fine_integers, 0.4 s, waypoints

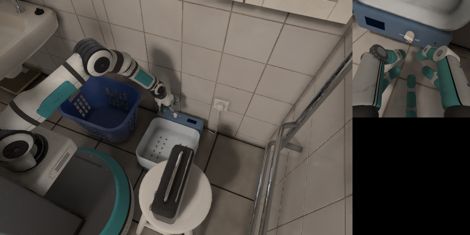R 677 -261 294, 32 -15 -94, 62 78 9, 41, tips 0 -29 147, 27 -9 147, 17 23 147, -17 23 146, -27 -9 147. Camera -61 -602 1376, 51 21 -83, 38 -93 0
67667,-26104,29422,9384,26169,-424,4136,0,-2894,14702,2680,-857,14669,1699,2293,14659,-1673,2314,14646,-2676,-861,14663

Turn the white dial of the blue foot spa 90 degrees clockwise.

69610,-29008,18426,9875,27915,-237,4126,0,-2891,14706,2711,-877,14681,1712,2328,14672,-1700,2338,14659,-2708,-879,14676
